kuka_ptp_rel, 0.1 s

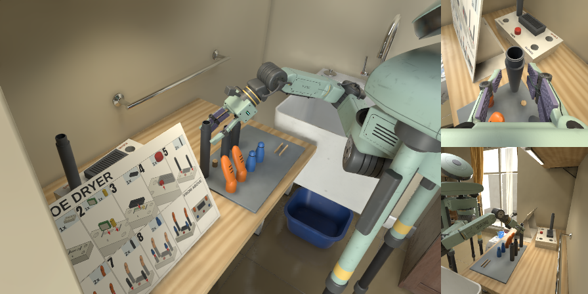R joints 49 85 -68 134 -81 59 4, 568 270 975, 10 76 -64, 99 -13 0, 50. Torso joints 608. Base. Camera -68 702 1514, 64 -47 -61, -55 -83 6

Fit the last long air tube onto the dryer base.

PTP_REL {A1 -0.81, A2 -0.03, A3 -1.00, A4 -0.23, A5 -1.25, A6 -0.61, A7 0.57}
